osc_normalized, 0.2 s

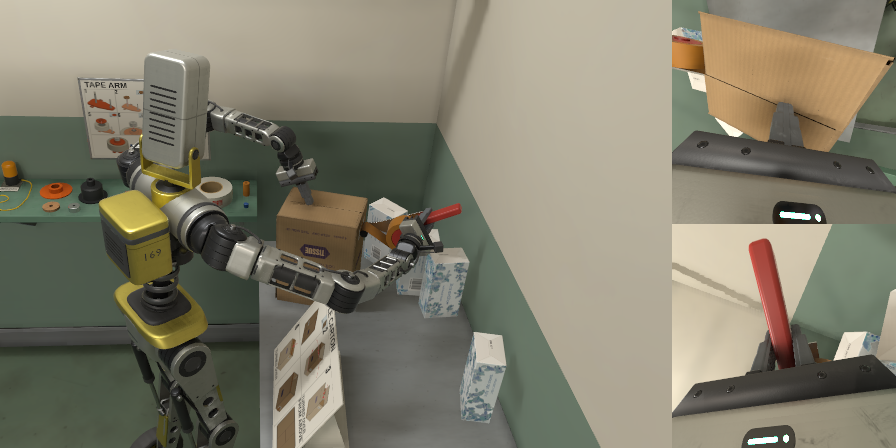R 707 -290 349, 92 35 18, 32 -42 -85, 22. L 474 -12 341, 26 -32 -91, -58 71 -41, 0. Base. Camera -600 -1294 1400, 56 61 -56, 76 -65 7

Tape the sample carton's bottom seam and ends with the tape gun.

[0.000, -0.003, 0.106, 0.000, 0.000, 0.000, 1.00, 0.000, 0.000, 0.000, 0.000, 0.000, 0.000, 1.00, 0.000, 0.000, 0.000]
